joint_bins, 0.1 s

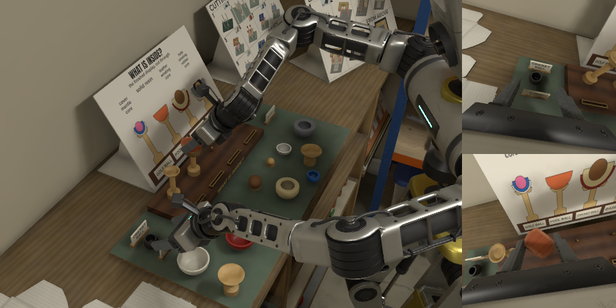R joints 97 30 -109 90 -125 78 100, 596 -203 142, 55 -34 -76, -53 -85 0, 56. L joints 86 20 -113 68 59 -21 -135, 662 37 73, 65 -41 -64, -53 -85 0, 73. Torso joints 453. Base. Camera 576 841 992, -6 -76 -65, -100 7 0

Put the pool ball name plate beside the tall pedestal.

127 128 128 129 127 128 129 113 124 127 129 125 123 129 131 168 128 128 128 128
